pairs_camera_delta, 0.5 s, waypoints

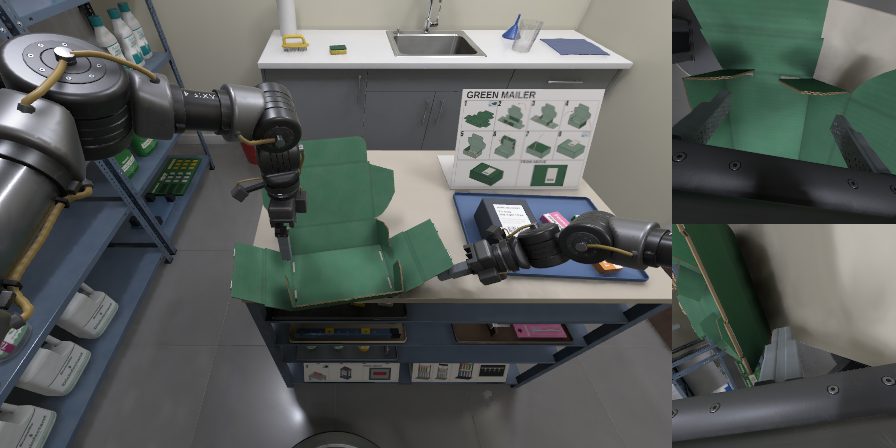R 254 120 688, -76 37 53, 64 51 57, 0. L -105 25 665, 0 74 67, 0 -67 74, 110. Base. Head 0 48. Camera 1520, 0 -67 -74

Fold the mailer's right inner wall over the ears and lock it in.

R: position x=-3 y=-9 z=+13 rotation rx=+0.0 ry=-1.6 rz=-1.8 | L: position x=-8 y=+3 z=+2 rotation rx=+0.0 ry=-2.7 rz=-3.0 | base forward=+0 left=+0 turn_left=+0.0
